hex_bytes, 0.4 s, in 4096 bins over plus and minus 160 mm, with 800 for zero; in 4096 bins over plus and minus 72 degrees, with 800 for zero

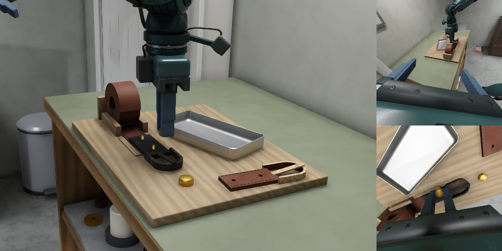R -27 270 716, 1 100 -1, 27 -1 -96, 20. L -323 113 1044, 79 33 -52, -61 38 -69, 110. Base. Camera 329, 1 35 94, 100 -4 0

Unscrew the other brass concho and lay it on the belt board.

A3DA898208047FC9BEE9D800800800800800800000800800800
